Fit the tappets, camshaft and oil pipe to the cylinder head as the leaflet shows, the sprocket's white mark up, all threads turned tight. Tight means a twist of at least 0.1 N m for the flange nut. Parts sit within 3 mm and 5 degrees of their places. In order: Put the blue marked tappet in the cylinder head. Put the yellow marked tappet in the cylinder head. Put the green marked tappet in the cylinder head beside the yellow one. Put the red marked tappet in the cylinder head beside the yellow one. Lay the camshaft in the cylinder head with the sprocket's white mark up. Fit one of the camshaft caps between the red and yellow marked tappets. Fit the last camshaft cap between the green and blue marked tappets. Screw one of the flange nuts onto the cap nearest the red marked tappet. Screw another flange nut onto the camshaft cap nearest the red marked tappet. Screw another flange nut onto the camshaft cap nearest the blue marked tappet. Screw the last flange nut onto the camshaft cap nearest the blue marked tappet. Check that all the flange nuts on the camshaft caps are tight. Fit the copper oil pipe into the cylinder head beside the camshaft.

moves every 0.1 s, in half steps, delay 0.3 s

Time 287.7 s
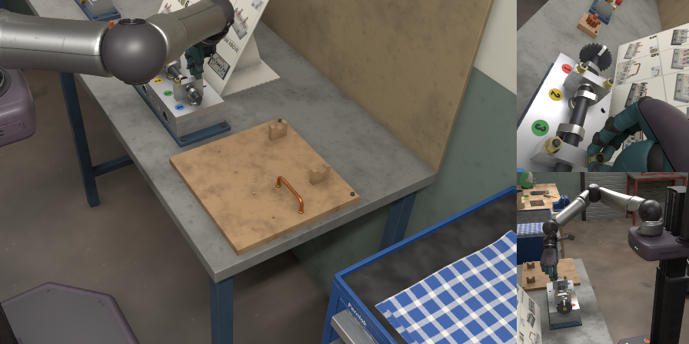C543 R464715563500600498474502596004t515537624i524553625m506557625r490543556l478541551e450633459

R496502497503570501500
R498500496503566501500
R500498496500566500500t502518494i498494498
R500498496499570498500
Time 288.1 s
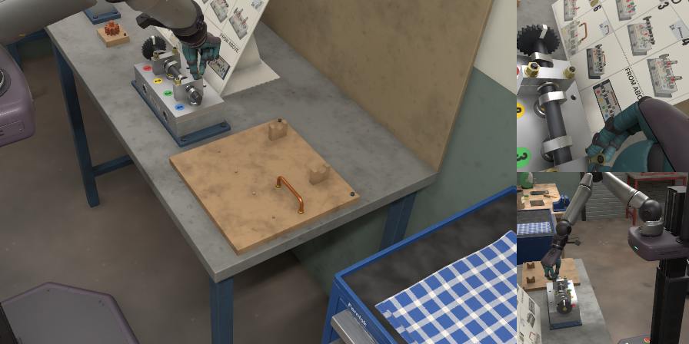C543 R464715564500600499521501598004t515536624i524552625m506556625r490543556l478541551e442603475

R501498497499576498500
R501500497499582498500
R501500497499588498500
R502500495499594498500
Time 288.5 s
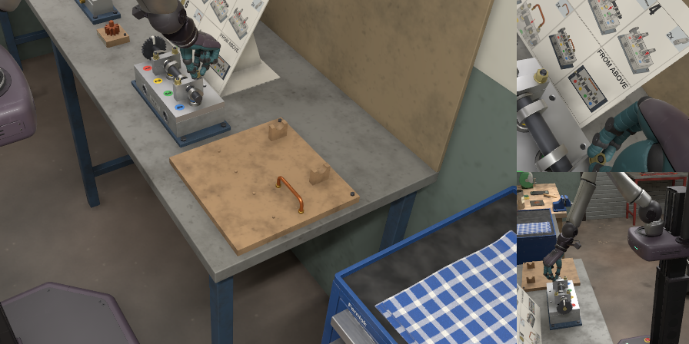C543 R464715564499600500553500585004t514536624i524552625m506557625r490543556l478541551e426585506

R502500495499600498500
R502500495497604499500
R500500496499614498500
R500500496499622498500e301652653
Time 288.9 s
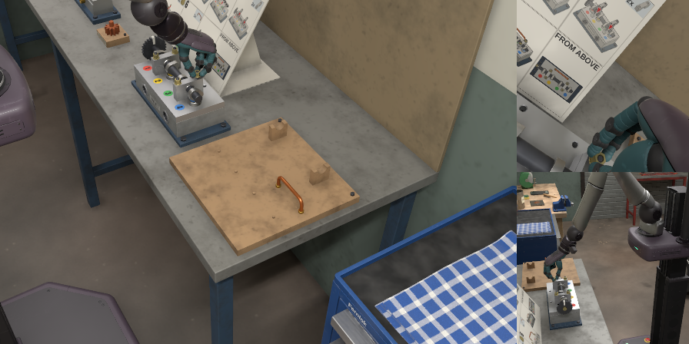C543 R464715564499600500583501555004t514537624i524553625m506557625r490543556l478541551e406584532

R499498498501632497500m499493497
R499498498499642498500
R499498498498650496500
R498498496496656497500
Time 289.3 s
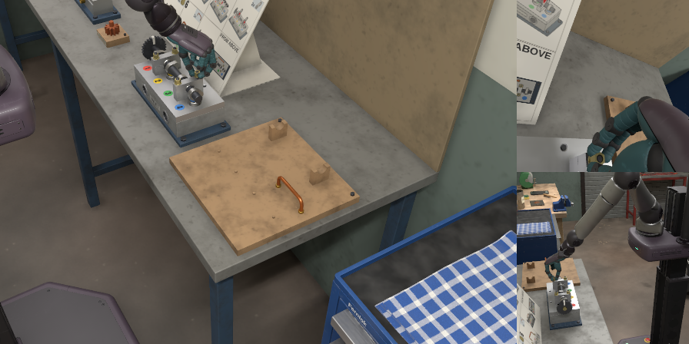C543 R464715563499600500600501495004t516536624i524553625m506556625r490543556l478541551e379597557

R498498496496658497500
R498498496497658499500
R497498495498658501500
R497498495498654501500t501516495i498494498m500494498e639548487
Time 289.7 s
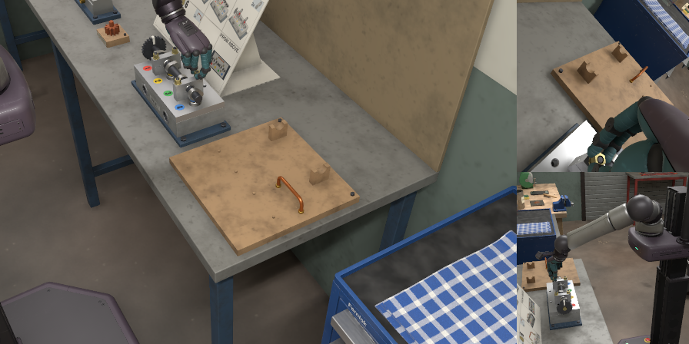C543 R465715564499600501569501428003t514536624i524553625m505556625r490543556l478541551e366622570

R497498495498622501500t501506498i499498499m500497499
R496498496498582501500t500499500i500501500m500501500
Rt501497500i500503500m500503500
Rt501496500i500505500m500505500
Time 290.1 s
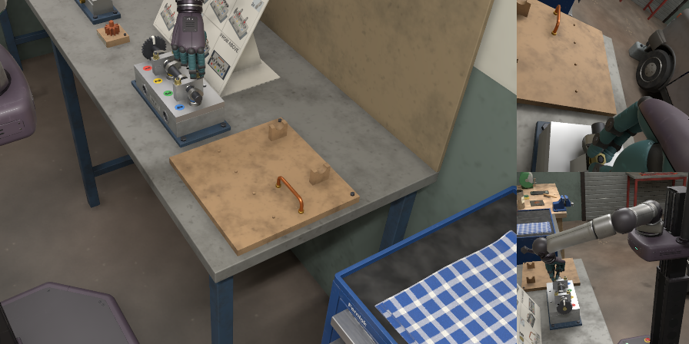C543 R465715564501600501494501400004t514536624i524553625m505557625r490543556l478541551e382633571

R496498497501508502500t502493500i501511500m500508500r500498504l500499502
Ri500511500m501504500l501498505
Rt501498500i500506500m501502500r500498507l500499504
hold
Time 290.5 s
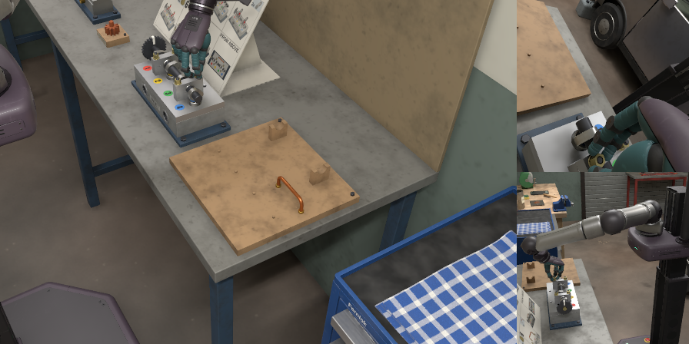C543 R464715563501600499460500408011t513532625i524556625m505560625r490543556l478541551e391636569

Rt500502500i500499500r500500504l500500502
Ri500499500r500500502
Rr500500502
R500500496r500500502l500500502
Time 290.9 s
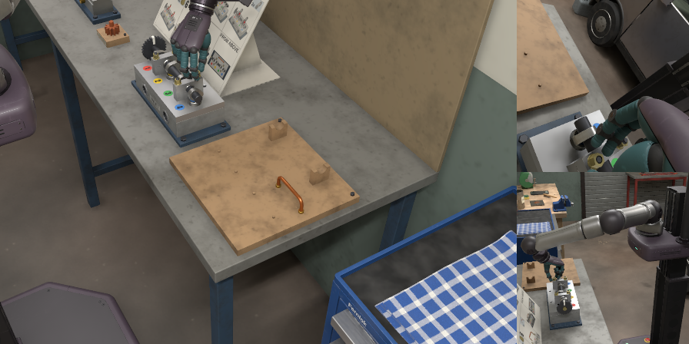C543 R464715563500600500459500409022t515528625i524565625m506564625r490540563l478540556e392636569

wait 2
R501500497500454500500l501500501
R499498498500406500500
R497498499500366500500l501499501e374476520
R496496497500350500500
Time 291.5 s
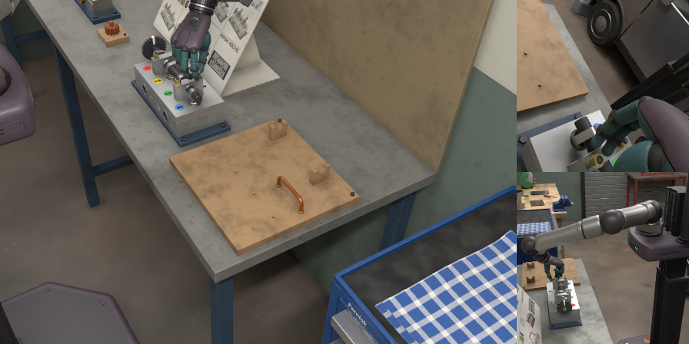C543 R464715563500600500459500409020t515529625i524565625m506564625r490540566l478540559e392636569

R498496496499344498500
R500496496499340498500
R500496496499340498500
R497498495499340498500
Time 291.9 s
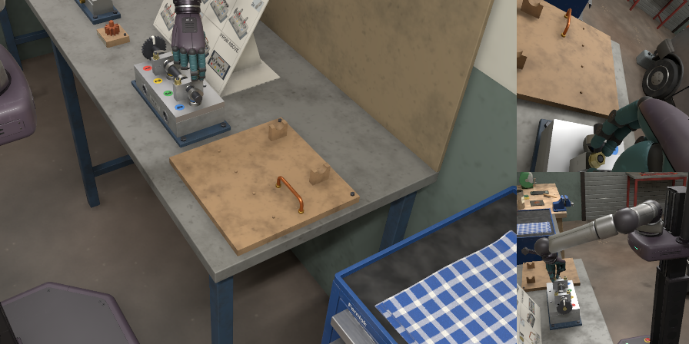C543 R464715564500600501512501401020t515529625i524565625m506564625r490540566l479539560e377632571

R497498495498350496500
R495500494498358496500
R496498496500370496500
R497494499501380497500
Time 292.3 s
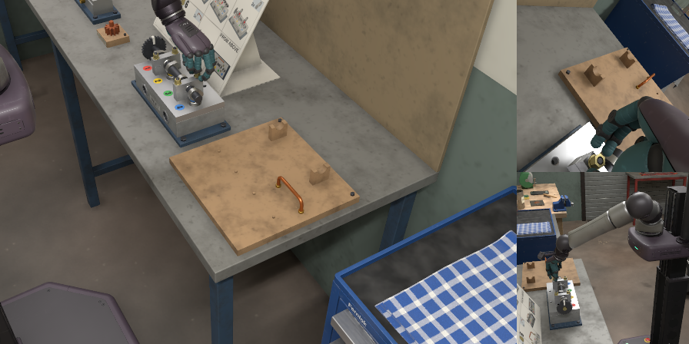C543 R465715563498600501581502442020t515529625i524565625m506564625r490540566l479539560e366618568

R496494502503388496500e685396337
R497494504503394496500
R497494504505400497500t497498500
R496494502506406499500t497497500
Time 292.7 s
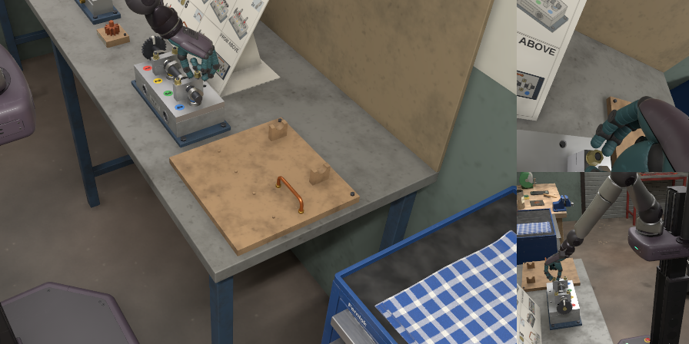C543 R465716562498600499600502509019t517531624i524565625m506564625r490540566l479539560e386593552

R500494500504410500500
R499494498504418500500
R501494497504424498500t498497501
R501496497504430498500
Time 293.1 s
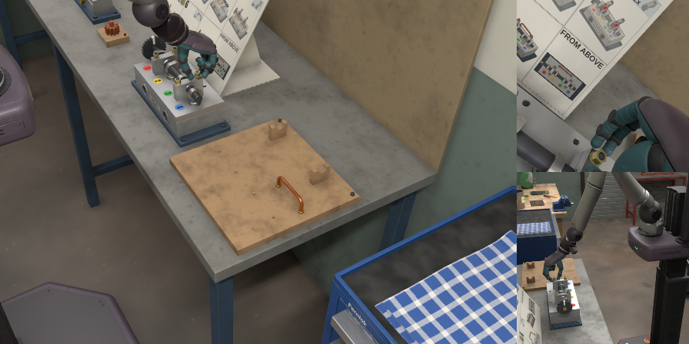C543 R464716563499600499578502563018t515531624i524565625m506564625r490540566l479539560e411584528

R503496496502434499500
R507496496502436499500t499498500e610642267
R511494495504432498500
R513492494504422498500t499497500
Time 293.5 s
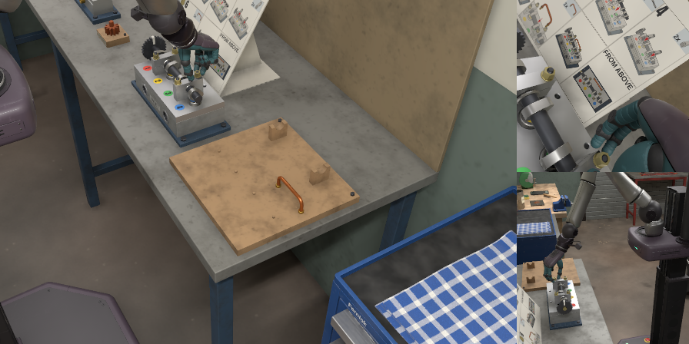C543 R463716564499600499546501589020t514529624i524565625m506564625r490540566l479539560e429587502

R511492495504414500500
R508490494504400500500t500500501
R504492496503380501500t501502500
R500496496503360501500
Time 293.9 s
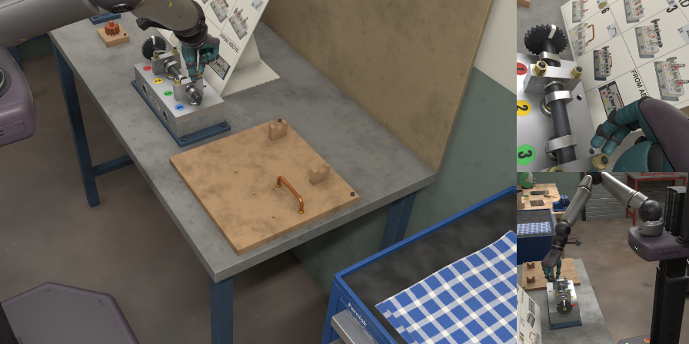C543 R463716564500600498517502599021t514528624i524565625m506564625r490540566l479539560e445610469

R497498499504348503500e534612586
R496498500502342504500
R496498500502340504500e527546648
R496498500499340503500
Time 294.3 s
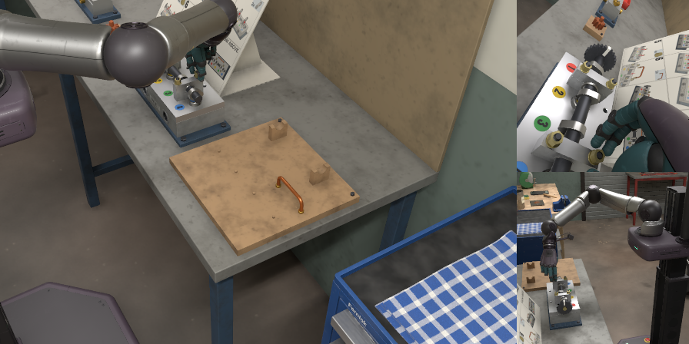C543 R465715563501600498460502592021t515529625i524564625m506564625r490540566l479539560e451637460

R496498500499340503500e506508660
R496496502498362501500
R496494502498406501500
hold
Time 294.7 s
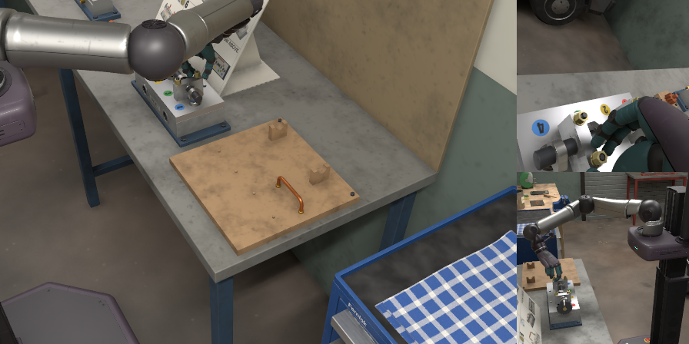C543 R465715563501600501405500533020t515529624i524564625m506564625r490540566l479539560e455647479

R499496498497478499500
Rt500505500i500495500m500495500
hold
Ri500495500m500495500
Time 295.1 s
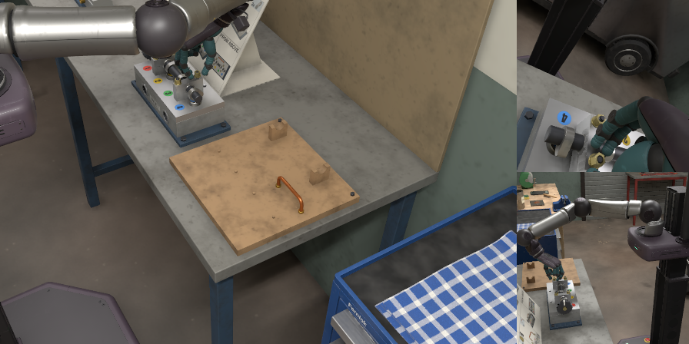C543 R464715563499600501403499474020t515529624i524564625m506564625r490540566l479539560e455647495

Rt500504500i500495500m500495500
Rt500504500i500495500m500495500
Rt500499500i500495500m500500499
Ri500495500
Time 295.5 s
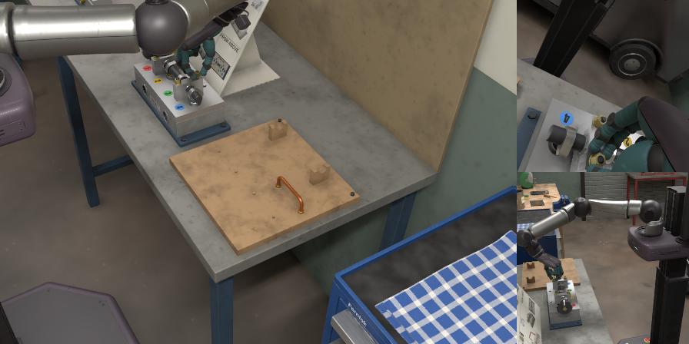C543 R465715563500600500404500471011t515534624i524559625m506559626r490540566l479539560e455646497

Rt500504499i499499500m500497499
Rt501511497i499497498m500493498r500500498l500500498
Rt501515496i498495497m500491497r500500497
R499498498500522500500r500500497l501500497
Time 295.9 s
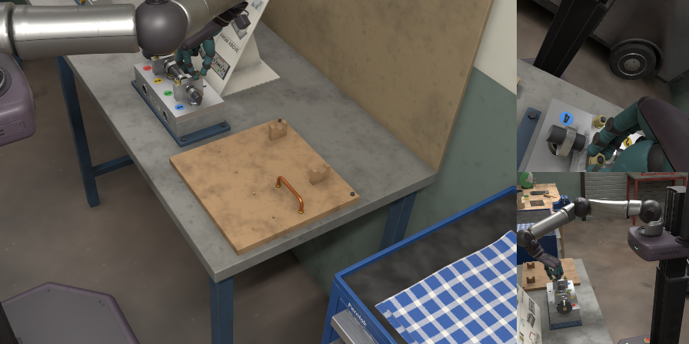C543 R464715563500600500404500471008t515533625i524554626m506559625r490540566l479539560e455646497

R499498498502564499500r500500497e505510444
R499500498502608499500r500500497l501501497
R498500496502638499500t501512496r500500497
R499500498500652500500t501514495i499494498m499491496r500500497l500500498e492500350
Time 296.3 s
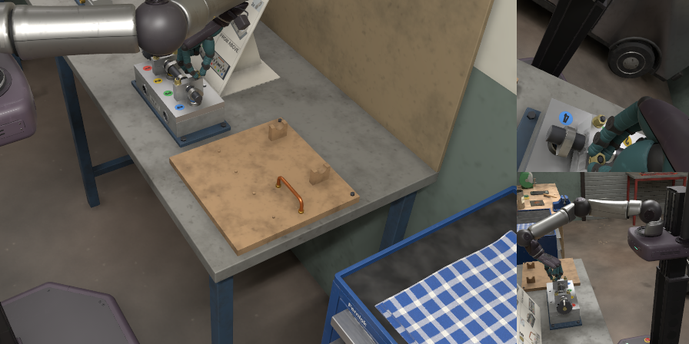C543 R465715563500600499403500475005t515536624i523554625m507558626r490540563l479539557e455646496

R499500498501656502500t501516495r500500497l500500498
R499500498501658502500t502517494i498493497m499490496l500500498
R499498498503658501500r500501498l500501498e466434374
R499498498503652501500t501516494
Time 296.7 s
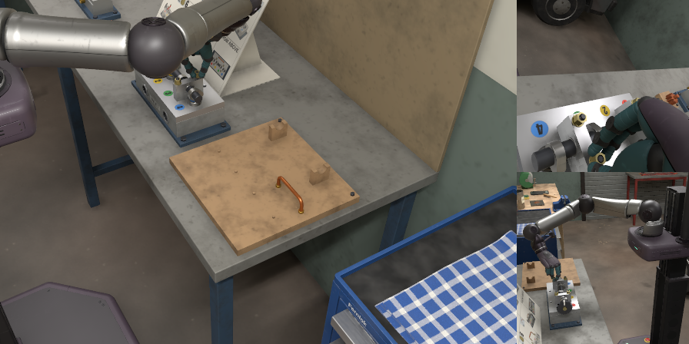C543 R464715563501600499409501542004t515536624i524554625m506557625r490540560l479539554e455646480

R499500498504636500500i498492497r499501499l500501499
R499500498504620498500
R499502498502604499500t501517494r499501499l500501499
R499502498502584499500
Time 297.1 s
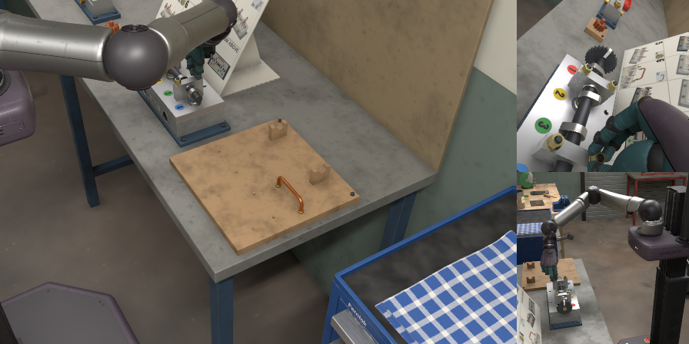C543 R464715563500600498468501595004t516537624i523555625m506557626r491541557l479540552e451639460

R499502498502568499500e435322657
R498502496500556500500r500502499
R498502496500552500500
R500500496500550500500
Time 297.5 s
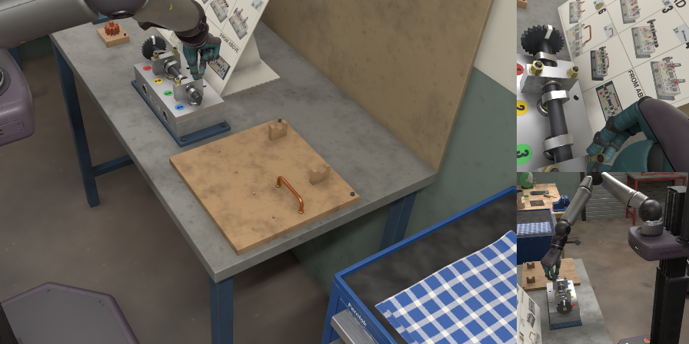C543 R464715563500600499517501599004t516537624i523554625m506556625r490542556l478541551e445611467

R501498497500552500500
R503498496499560498500
R503500496499570498500
R503500496499580498500
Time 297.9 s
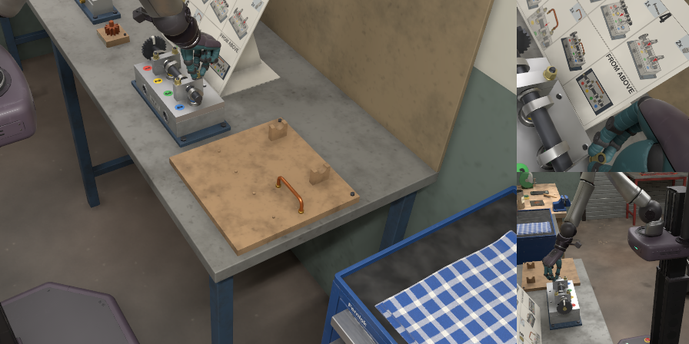C543 R464715563499600500547500588003t515537624i523554625m505557625r490543556l478542551e432589496

R502500495499588498500
R502500495497596499500
R502500495496602497500
R501500493497610499500
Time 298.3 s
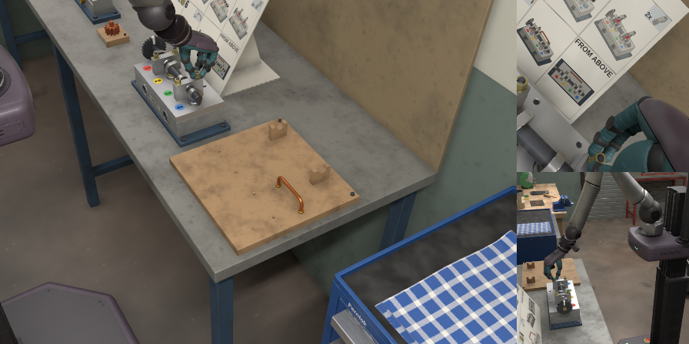C543 R464715563499600501576500565003t515537624i523554625m506556625r490543556l478542551e416583521

R501500493497620499500
R502498495499630498500
R501498497499640498500e335678627
R499496498498648496500t497518493m500496498
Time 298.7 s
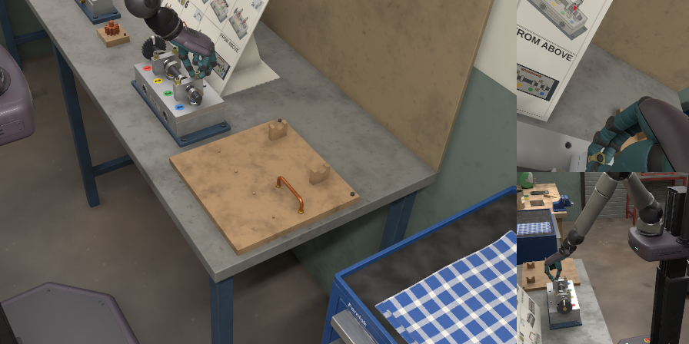C543 R464715563499600500598501518003t517537624i524555625m506555625r490543556l478542551e393588545

R499496498498654496500
R499498498496656497500
R498498496497658499500
R497498495497658499500t502519493i499495498m500494497
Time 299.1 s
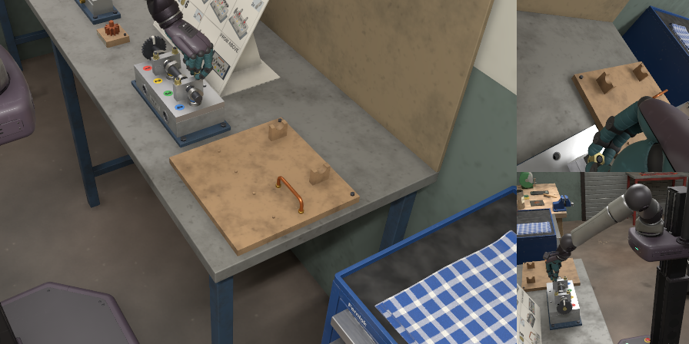C543 R465715563499600501585502447004t516535625i523554625m506554625r490543556l478542551e368611565

R497498495496658502500
R497498495496648502500t502513496i499497499m500495498
R497498495497612504500t501504499i499499499m500498499
R497498495499570503500t500498500i500501500m500501500
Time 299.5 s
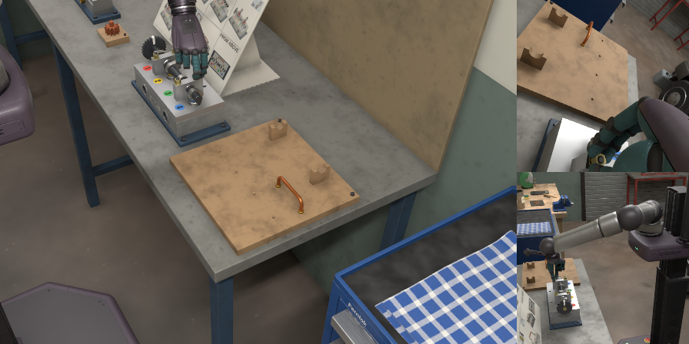C543 R465715564501600501519501402004t513536624i523553625m506556625r490543556l478542551e374629571

Rt500497500i500503500m500503500
R496498497500514500500t500495500i500507500m500506500
Rt502495499i501511500m500508500r500499502l500499501
Ri500508500m501505500r500498506l501498505
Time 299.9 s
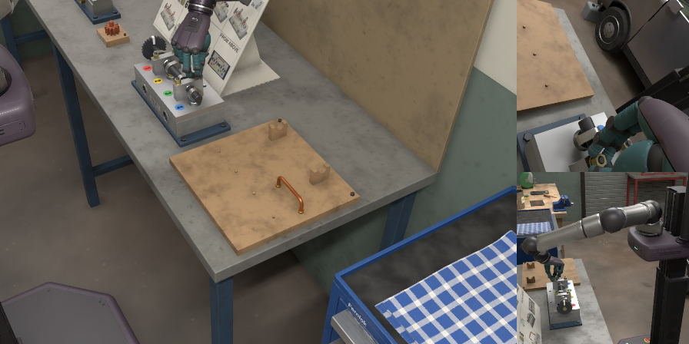C543 R465715563500600500462500407007t513533625i523554625m505557625r490543556l478542551e391634569

R499498498t502499500i500504501r500499504l500499504
Rr500499506l500499503
R499498498501490502500t500501500r500499505l501498503
R499498498501450502500t500501500r500498503e453502512
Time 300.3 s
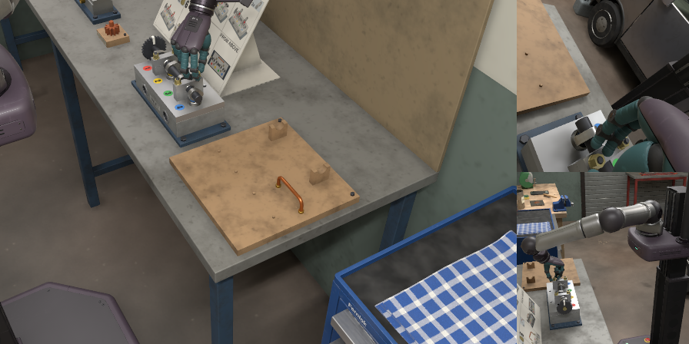C543 R465715563500600500459500409021t514528624i524564625m506564625r490542560l479540554e393634569

R499498498500404500500r500500502l501499502
R498498496500368500500r500500501
R496496497500350500500r500500501l500501501
R498496496499344498500
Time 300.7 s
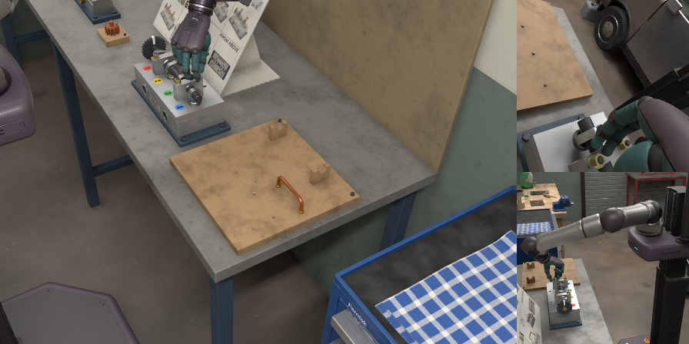C543 R465715563500600500470500405020t515529624i524564626m506564625r490540565l479538558e391634569

R498498496499340498500l500501501
R498498496499340498500
R497498495499342498500
R497498495498348496500
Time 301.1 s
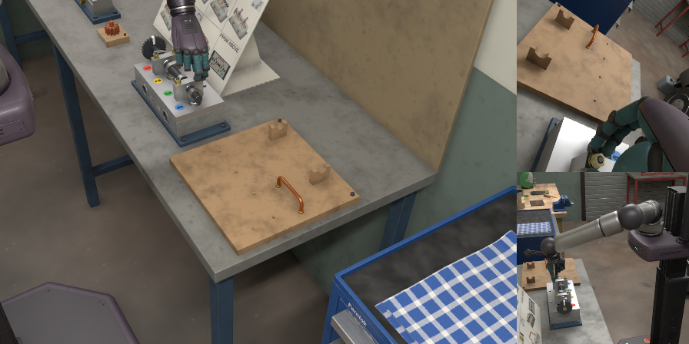C543 R465715563499600501544501410020t515529624i524564626m506564625r490540566l479539559e373628571

R496498493498356496500
R496498497500368496500
R496494500503378496500
R495494503504386498500e681404338
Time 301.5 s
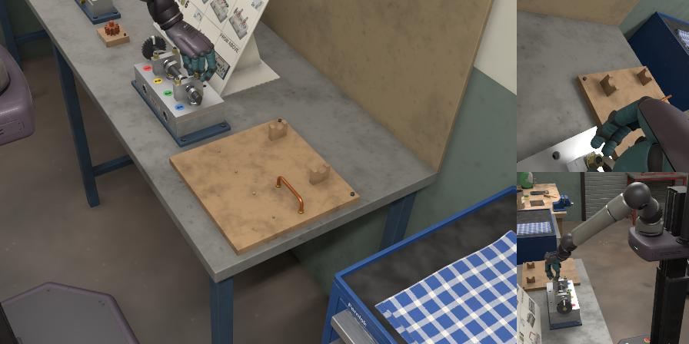C543 R465715563498600501592502461020t515529624i524564626m506564625r490540566l479539559e369610565

R497494504504392498500
R497494504504400498500t497498501
R497494504504404498500t497498501
R498494501504410500500t497497501
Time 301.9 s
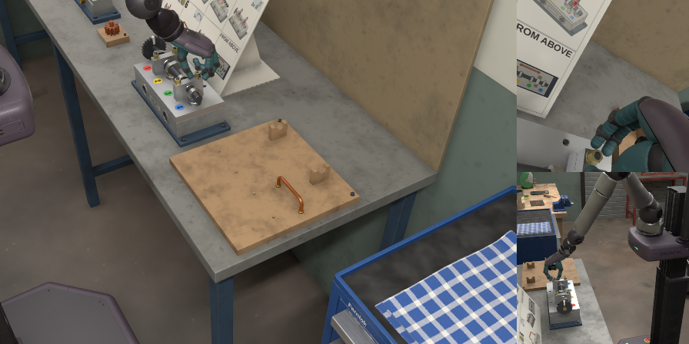C543 R465716562499600498595502533018t517531624i524564626m506564625r490540566l479539559e394588545

R499494498504422500500
R502496495504434500500
R500498496504442500500t498496500
R501498497502446499500
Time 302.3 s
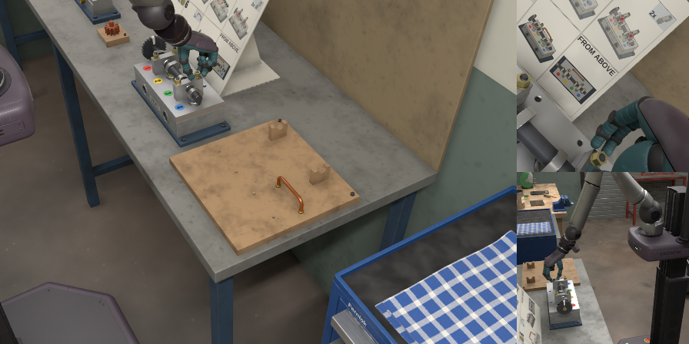C543 R464716564499600498567502574017t515532624i524564626m506564625r490540566l479539559e416584521

R505496497502448499500e606624278
R509494496504448498500t499496501
R509494496504440498500
R511492495504428498500
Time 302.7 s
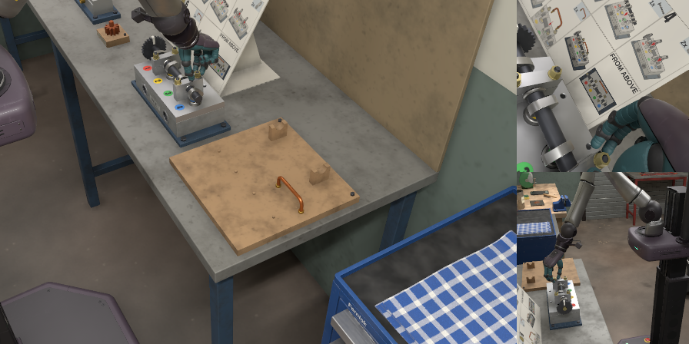C543 R463716563499600498541502591019t515530624i524564626m506564625r490540566l479539559e433589495

R509492496504416500500t499499500
R505490497504400500500t501502500
R501492497503378501500
R499496498503360501500e531636549
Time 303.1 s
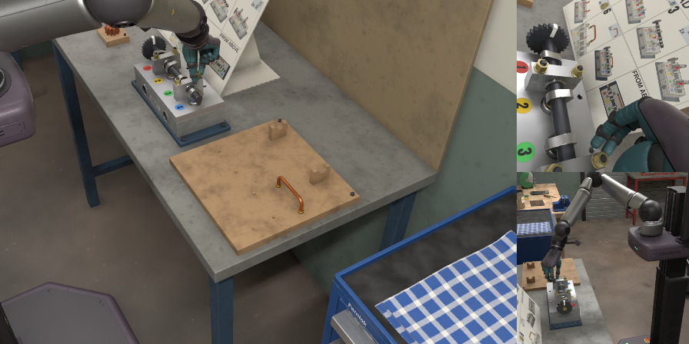C543 R464716563500600498515502599022t514527625i524564626m506564625r490540566l479539559e446614465

R497498499504346503500
R496498500502342504500
R496498500502340504500
R496496500501340502500
